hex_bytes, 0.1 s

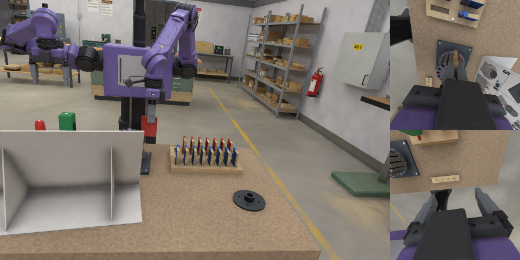R -522 226 951, 0 100 0, -98 0 -19, 94. L -135 319 909, -2 100 0, 13 0 -99, 11. Base. Camera 515, 4 36 93, 99 -10 0

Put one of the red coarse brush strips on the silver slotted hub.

800800800800800800000802800841800800800FFF800800800
